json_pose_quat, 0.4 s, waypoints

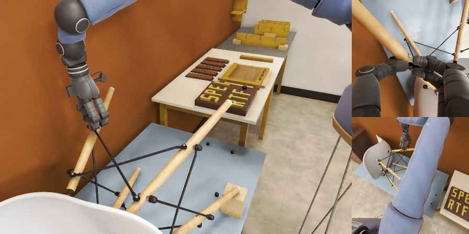R 908 -256 396, -11 6 -99, -63 77 12, 7, tips 0 -15 159, 15 14 160, -15 14 160. Base. Camera 686 528 889, -5 -86 -51, -100 6 0
{"arm": {"position": [0.908, -0.256, 0.396], "rotation": [0.044, 0.336, -0.940, -0.046], "gripper": 0.007, "thumb": [0.000, -0.015, 0.159], "index": [0.015, 0.014, 0.160], "middle": [-0.015, 0.014, 0.160]}, "base": [0.000, 0.000, 0.000]}

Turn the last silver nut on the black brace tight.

{"arm": {"position": [0.909, -0.257, 0.397], "rotation": [0.048, 0.386, -0.920, -0.041], "gripper": 0.000, "thumb": [0.000, -0.011, 0.157], "index": [0.015, 0.009, 0.160], "middle": [-0.015, 0.009, 0.159]}, "base": [0.000, 0.000, 0.001]}
